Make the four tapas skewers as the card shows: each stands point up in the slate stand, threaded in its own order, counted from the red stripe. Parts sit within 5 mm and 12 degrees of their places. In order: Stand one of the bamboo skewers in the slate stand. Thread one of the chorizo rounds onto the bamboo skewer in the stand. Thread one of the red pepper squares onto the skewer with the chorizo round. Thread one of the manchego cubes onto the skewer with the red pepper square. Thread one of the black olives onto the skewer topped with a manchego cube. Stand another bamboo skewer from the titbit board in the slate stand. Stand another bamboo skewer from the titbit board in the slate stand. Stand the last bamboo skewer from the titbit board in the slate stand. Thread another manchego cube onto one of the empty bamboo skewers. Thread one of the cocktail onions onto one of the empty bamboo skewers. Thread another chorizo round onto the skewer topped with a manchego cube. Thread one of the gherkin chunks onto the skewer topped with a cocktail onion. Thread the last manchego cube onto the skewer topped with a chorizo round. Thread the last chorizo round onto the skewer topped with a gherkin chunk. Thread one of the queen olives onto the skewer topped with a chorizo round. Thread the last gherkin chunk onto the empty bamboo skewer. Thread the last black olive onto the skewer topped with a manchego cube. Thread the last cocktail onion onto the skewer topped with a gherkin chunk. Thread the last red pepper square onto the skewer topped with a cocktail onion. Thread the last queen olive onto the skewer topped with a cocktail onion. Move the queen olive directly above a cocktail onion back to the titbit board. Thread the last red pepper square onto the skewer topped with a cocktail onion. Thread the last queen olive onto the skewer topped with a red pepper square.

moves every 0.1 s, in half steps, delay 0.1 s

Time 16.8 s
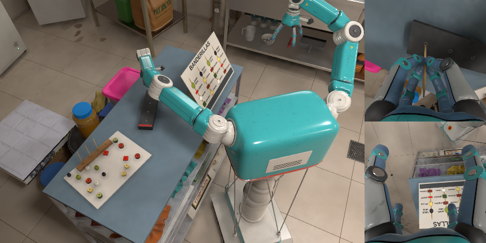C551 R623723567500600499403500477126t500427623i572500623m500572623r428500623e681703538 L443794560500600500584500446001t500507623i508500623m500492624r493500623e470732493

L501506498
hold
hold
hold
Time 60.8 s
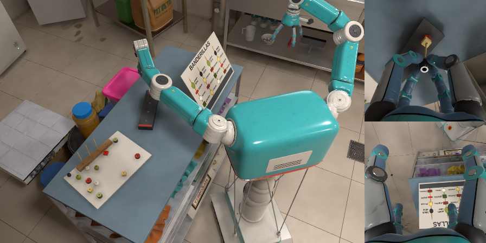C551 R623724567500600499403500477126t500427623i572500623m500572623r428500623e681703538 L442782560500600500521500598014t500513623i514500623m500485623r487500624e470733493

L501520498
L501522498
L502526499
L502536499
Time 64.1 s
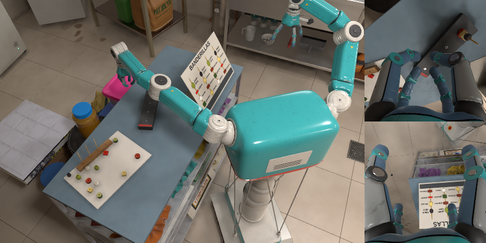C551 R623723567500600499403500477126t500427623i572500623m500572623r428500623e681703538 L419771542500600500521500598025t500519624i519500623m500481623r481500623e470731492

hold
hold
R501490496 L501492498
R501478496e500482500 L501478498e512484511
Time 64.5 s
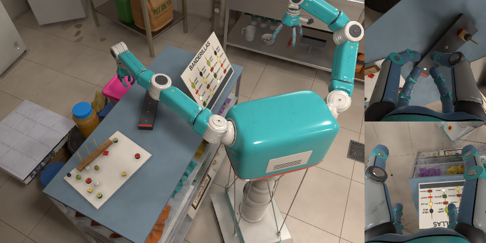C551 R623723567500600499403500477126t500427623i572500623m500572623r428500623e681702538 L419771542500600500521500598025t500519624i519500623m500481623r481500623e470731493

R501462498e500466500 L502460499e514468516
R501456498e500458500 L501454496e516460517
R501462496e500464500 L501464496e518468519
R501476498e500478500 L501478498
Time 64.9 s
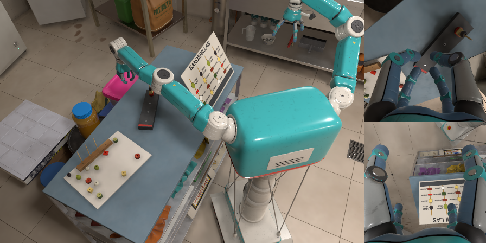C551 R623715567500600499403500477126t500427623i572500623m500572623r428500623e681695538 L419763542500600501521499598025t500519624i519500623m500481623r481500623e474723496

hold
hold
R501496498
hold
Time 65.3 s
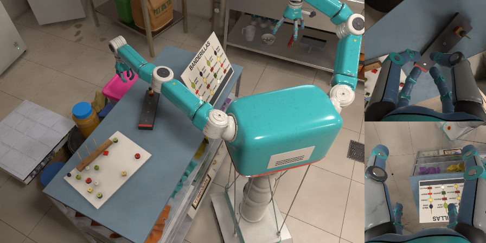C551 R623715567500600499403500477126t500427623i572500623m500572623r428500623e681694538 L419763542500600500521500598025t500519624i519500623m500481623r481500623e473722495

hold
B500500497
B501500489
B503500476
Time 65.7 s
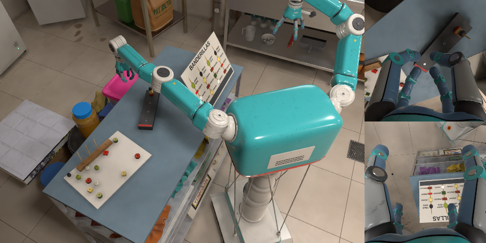C551 R624715567500600499402500478126t500427623i572500623m500572623r428500623e681694537 L419762544500600500521500598025t500519624i519500623m500481623r481500623e473722497

R503496497 L502498501500502500500 B505499463
L504498501 B506498453
R502498501 L501498502 B507497445
L501496502 B508495438
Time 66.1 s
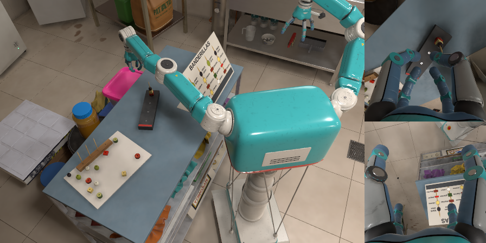C551 R639714564500600499400500492126t500427623i572500623m500572623r428500623e691694527 L433763570500600500536500593025t500519624i519500623m500481623r481500623e478722515

L502496501 B509493434
R502498499 B510490434
B510487436
B510485439
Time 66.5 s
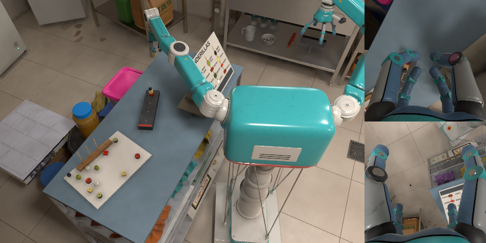C551 R665715555500600499402500519126t500427623i572500623m500572623r428500623e705694507 L469763617500600500560500580025t500519624i519500623m500481623r481500623e495722547

B509482445
R500496500 B507479450
B506476456
Le508502502 B505473464
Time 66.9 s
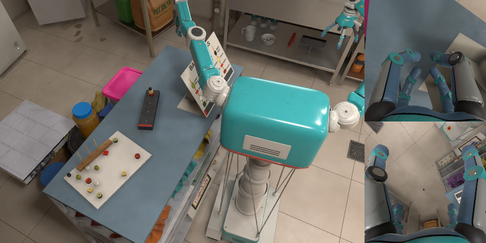C551 R683714544500600499408500539126t500427623i572500623m500572623r428500623e712694489 L504763645500600500575500566025t500519624i519500623m500481623r481500623e516722573

L498496499 B503471473
L498496499e512502501 B502469482
Le512504501 B500467489
L499496496 B499466497
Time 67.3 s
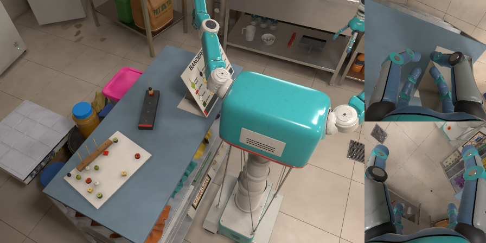C551 R689714540500600499411500546126t500427623i572500623m500572623r428500623e714693480 L518763654500600500580500560025t500519624i519500623m500481623r481500623e529723583

B496466500
R497496497 B488466499
B475468486
B463470474
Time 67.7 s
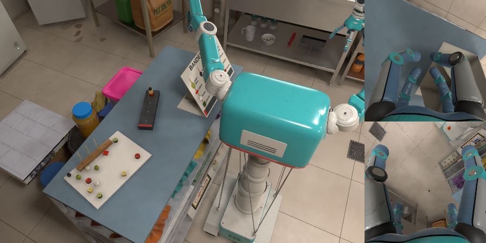C551 R684715540500600499409500542126t500427623i572500623m500572623r428500623e711694480 L507763646500600500577500564025t500519624i519500623m500481623r481500623e523723575

B454471474
B446473474
B440474474
B438475474
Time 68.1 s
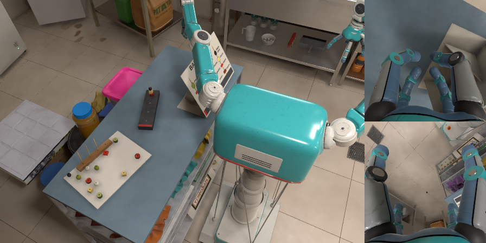C551 R675715519500600499409500542126t500427623i572500623m500572623r428500623e702693460 L498763625500600500577500564025t500519624i519500623m500481623r481500623e513723555

B438476474
L501496498 B442477473
B449478473
Le497498497 B458479473
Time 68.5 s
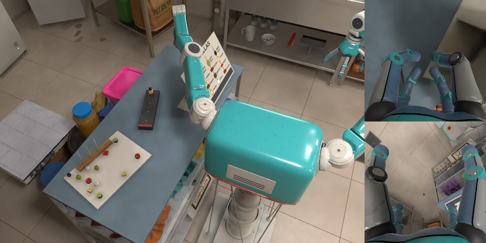C551 R663714494500600500409500542126t500427623i572500623m500572623r428500623e692694438 L487762600500600500577500564025t500519624i519500623m500481623r481500623e503723533

B470479473
B483479473
L501498504 B494479477
B499479492
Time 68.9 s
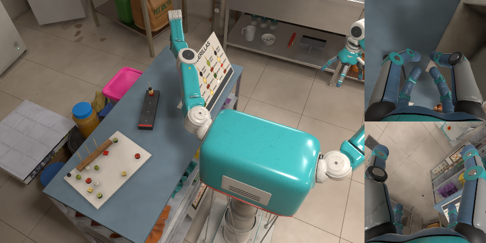C551 R664714486500600500411500545126t500427623i572500623m500572623r428500623e689694427 L491763598500600500579500561025t500519624i519500623m500481623r481500623e502723527

R503498503 L502498501 B500479520
R490494497 L489496495 B500479542
L486494492 B500480554
R498498499 L497496495 B500482562
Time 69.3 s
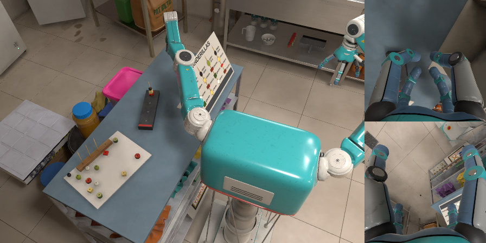C551 R656714494500600500406500535126t500427623i572500623m500572623r428500623e688694438 L472762588500600500572500569025t500519624i519500623m500481623r481500623e492723520

L504498501 B500484571
L498500501500498500500 B500485578
L493498496 B500488576
R497494495 B499492567
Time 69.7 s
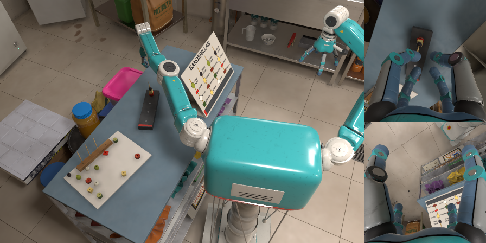C551 R638714510500600499401500515126t500427623i572500623m500572623r428500623e681694462 L438763562500600500555499584025t500519624i519500623m500481623r481500623e474723500

B499494562
B500497555
L498498499 B500499544
B500501531
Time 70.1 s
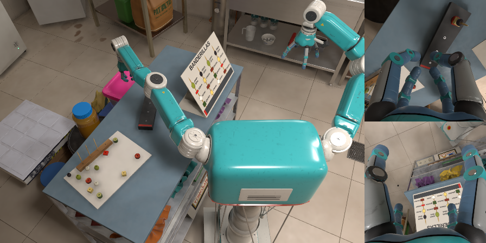C551 R622714520500600499400500497126t500427623i572500623m500572623r428500623e673694479 L416763536500600500540499592025t500519624i519500623m500481623r481500623e463723483

L504496501 B500502516
R505496497 L505496503499502502500
hold
L499496496500500500500
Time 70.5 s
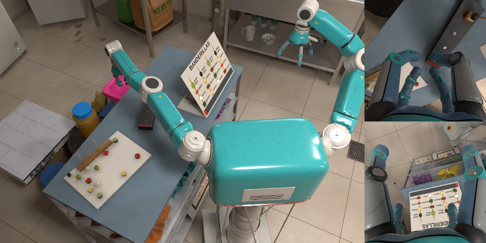C551 R621714520500600499400500496126t500427623i572500623m500572623r428500623e671694481 L415762534499600500539500592025t500519624i519500623m500481623r481500623e461723480

hold
L500498500
hold
hold
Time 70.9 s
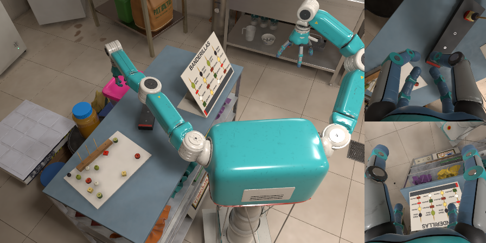C551 R621714521500600499400500496126t500427623i572500623m500572623r428500623e671694481 L415763534500600500539500592025t500519624i519500623m500481623r481500623e460723479

hold
hold
B500500500
hold
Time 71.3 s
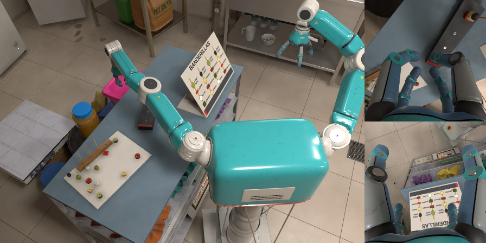C551 R620714521500600499400500496126t500427623i572500623m500572623r428500623e671694481 L415763534500600500539500592025t500519624i519500623m500481623r481500623e460723479

hold
hold
hold
hold
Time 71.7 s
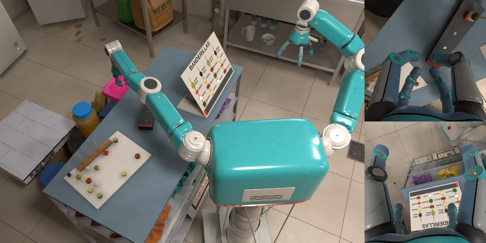C551 R620714521500600499400500496126t500427623i572500623m500572623r428500623e671694481 L415763534500600500539500592025t500519624i519500623m500481623r481500623e460723479

hold
hold
hold
Le499492498
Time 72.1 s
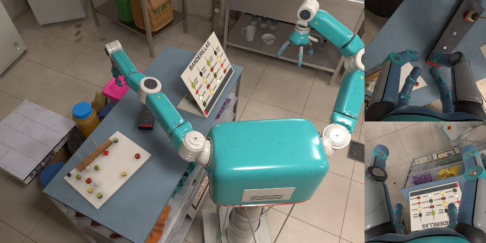C551 R620714521500600499400500496126t500427623i572500623m500572623r428500623e671694481 L415763534500600500539500592025t500519624i519500623m500481623r481500623e460723479

hold
Le499492498
Le499492498
Le499492498
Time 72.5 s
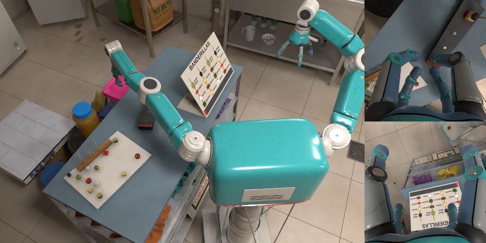C551 R620714521500600499400500496126t500427623i572500623m500572623r428500623e671694481 L415763534500600500539500592025t500519624i519500623m500481623r481500623e459722478

Le499492498
Le499492498
Le499492498
Le501492498
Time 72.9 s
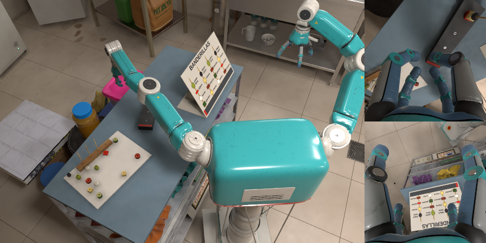C551 R620714521500600499400500496126t500427623i572500623m500572623r428500623e671694481 L415763534500600500539500592025t500519624i519500623m500481623r481500623e459722478

Le501492498
Le502492499
Le502492499
Le502492499
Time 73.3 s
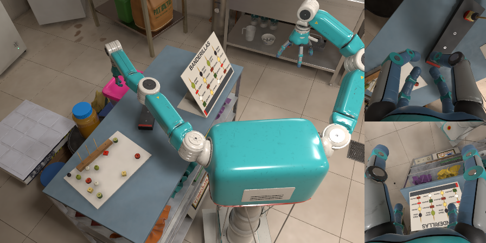C551 R620714521500600499400500496126t500427623i572500623m500572623r428500623e671694481 L415763534500600500539500592025t500519624i519500623m500481623r481500623e459722478

Le502492499
Le507502506
hold
L497498495t500499500i499500500m500501500r501500500e483498487
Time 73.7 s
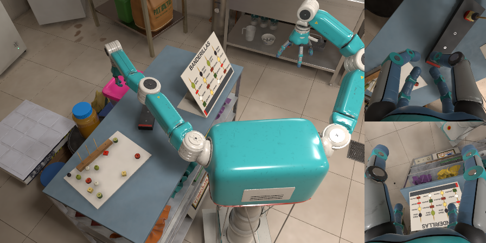C551 R620714521500600499400500496126t500427623i572500623m500572623r428500623e671694481 L415763534500600500539500592025t500519624i519500623m500481623r481500623e460722479

L490498483500498500500e441492449
L485496471500496500500e432488435
L480496460501494498500e442488435
L471502437501490498500e434488421
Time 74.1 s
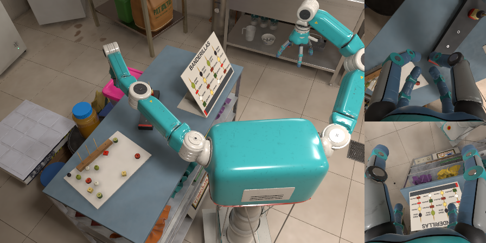C551 R620714520500600499400500495126t500427623i572500623m500572623r428500623e671694481 L412763529500600500536500593023t500518624i518500623m500482623r482500623e448720467

L459502419500486500500
L450502406500486500500
L449502404501486498500
L450502404501484498500
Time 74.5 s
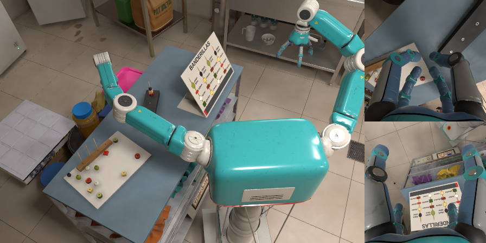C551 R620714521500600499400500496126t500427623i572500623m500572623r428500623e671694481 L402764510500600500527500596023t500518624i518500623m500482623r482500623e435718447

L450502406500484500500t500499500i499500500m500501500r501500500
L450502406500486500500
L449502404500486500500
L449502404500486500500
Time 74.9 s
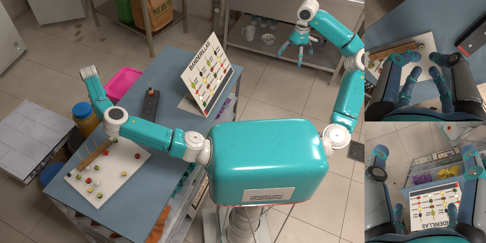C551 R620714521500600499400500496126t500427623i572500623m500572623r428500623e671694481 L391765490500600500515500599021t500517624i517500623m500483623r483500623e430717429

L448502406500486500500
L450502406500484500500
L450502406500484500500
L450502406500486500500
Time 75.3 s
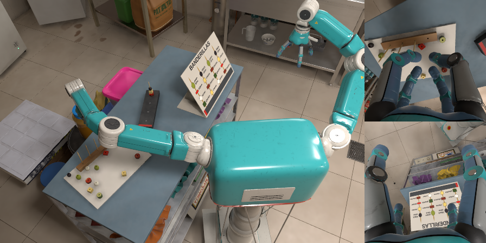C551 R620714521500600499400500496126t500427623i572500623m500572623r428500623e671694481 L380766470500600501504499600021t500517624i517500623m500483623r483500623e429716417

L448502406498486499500
L449506410500486500500
L454510416500486500500
L464516431500488500500
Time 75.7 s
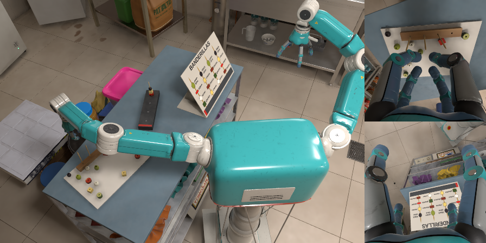C551 R620714521500600499400500496126t500427623i572500623m500572623r428500623e671694481 L369768451500600500494500600021t500517624i517500623m500483623r483500623e430715411

L474520450500492500500
L485520471500496500500
L493516486
hold
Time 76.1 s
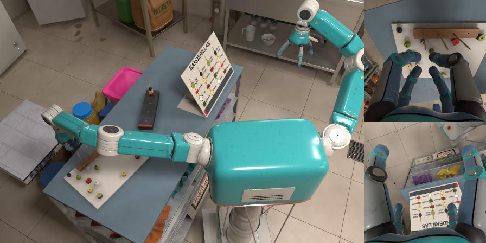C551 R620714521500600499400500496126t500427623i572500623m500572623r428500623e671694481 L366773443500600500490500599021t500517624i517500623m500483623r483500623e430716410

L499500498
hold
hold
L504520501
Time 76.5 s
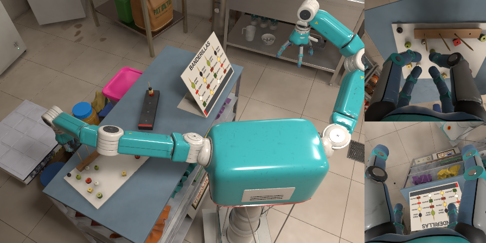C551 R620714521500600499400500496126t500427623i572500623m500572623r428500623e671694481 L365773443500600500490500599021t500517624i517500623m500483623r483500623e429716410

L508546502
L506570500
L504586501
L500582500
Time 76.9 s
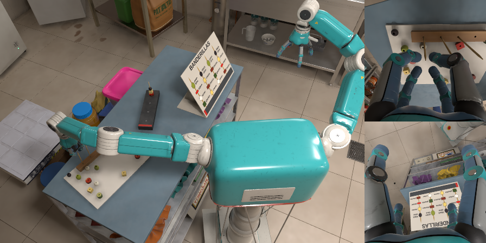C551 R620714521500600499400500496126t500427623i572500623m500572623r428500623e671694481 L367791444500600500490500599021t500517624i517500623m500483623r483500623e429718411

L498566499t500495500i495500500m500504500r504500500
L499542498t500494500m500505500
L499524498t500494500i494500500m500505500r505500500
L501510498500498500500t500494500i494500500m500506500r505500500
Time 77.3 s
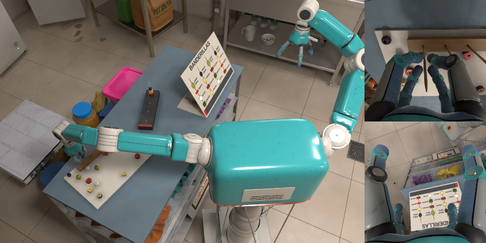C551 R620714521500600499400500496126t500427623i572500623m500572623r428500623e671694481 L366800444500600500490500599011t500511624i512500624m500487623r487500623e428721415

Lt500494500i494500500m500506500r505500500
Lt500494500i494500500m500506500r505500500
Lt500494499i493500499m500506499r505500500
L500494500t500498499m500503499r506500500
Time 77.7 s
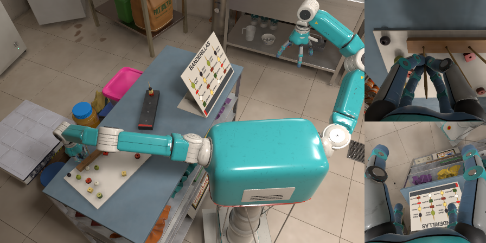C551 R621714521500600499400500496126t500427623i572500623m500572623r428500623e671694481 L366800444500600500489500599001t500506624i507500624m500492624r491500624e428721415

L500478500i498500499m500501499r506500499
L501458498t500496498i496500498m500505498r502500498
L501438496
L507426498
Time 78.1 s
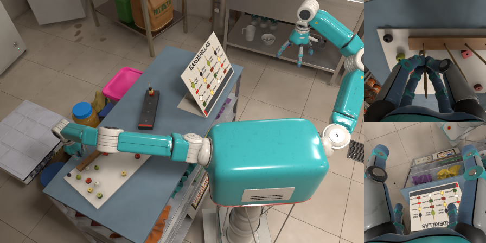C551 R620714521500600499400500496126t500427623i572500623m500572623r428500623e671694481 L367790444500600500489500599001t500505624i507500624m500492624r492500623e428719412

L533428498500498500500
L565440503500496500500
L587464516500494500500
L589486538501492498500
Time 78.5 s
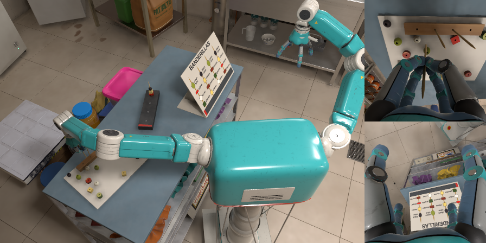C551 R621714520500600499400500496126t500427623i572500623m500572623r428500623e671694481 L378780445499600500486500599000t500505624i507500624m500492625r492500623e433711400

L579496562499492498500
L568498580499494498500
L562498588501494498500
L555496589500494500500
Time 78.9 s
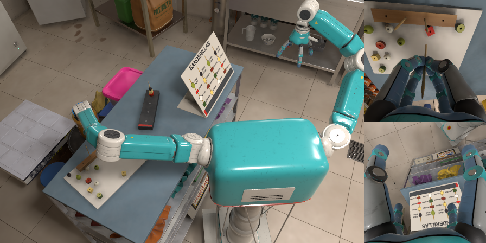C551 R620714521500600499400500496126t500427623i572500623m500572623r428500623e671694481 L394780461500600500481500598000t500505624i507500624m500492625r492500623e432710402

L554496588500494500500
L553498590501494498500
L555498591501494498500
L555496591500492500500
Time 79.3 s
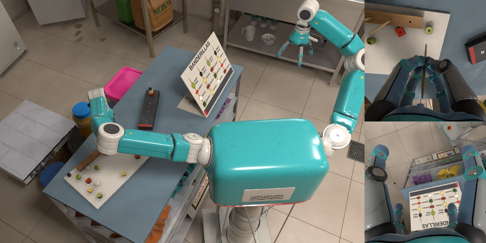C551 R620714521500600499400500496126t500427623i572500623m500572623r428500623e671694481 L407780484500600500476500597000t500505624i507500624m500492625r492500623e429715414

L554494588500492500500
L554496588500494500500
L553496590502494501500e505522578
L553496590502494501500e512516582
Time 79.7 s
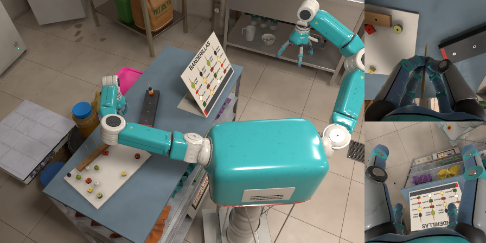C551 R620714521500600499400500496126t500427623i572500623m500572623r428500623e671694481 L417780501500600500471500596000t500505624i507500624m500492625r492500623e429721430

L553496590500494500500
L555496589500494500500
L555496591500494500500
L554496588500494500500
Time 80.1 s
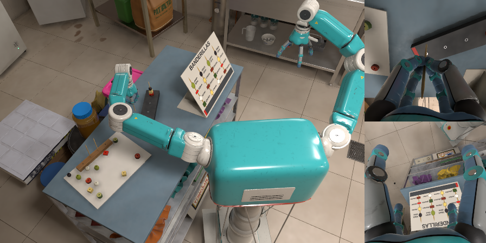C551 R620714521500600499400500496126t500427623i572500623m500572623r428500623e671694481 L428780521500600500467500594000t500505624i507500624m500492625r492500623e434725449

L554498588502494501500
L552502586502494501500
L545518574500494500500
L533534556500494500500
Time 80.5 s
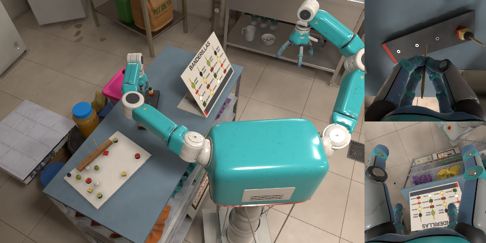C551 R621714521500600499400500496126t500427623i572500623m500572623r428500623e671694481 L439782539501600500463500593000t500505624i507500624m500492625r492500623e446729467

L517540529
L506540508
L499530498
L499518498
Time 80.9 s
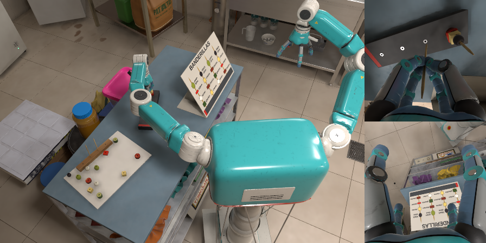C551 R620714521500600499400500496126t500427623i572500623m500572623r428500623e671694481 L441791543501600500461500592000t500505624i507500624m500492625r492500623e449734472

hold
hold
hold
hold
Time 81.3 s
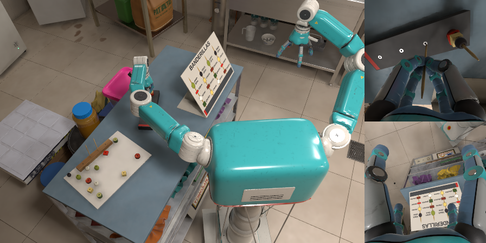C551 R621714521500600499400500496126t500427623i572500623m500572623r428500623e671694481 L441792544500600500461500592000t500505624i507500624m500492625r492500623e449734472

hold
L501502496
L500506494
L500504494
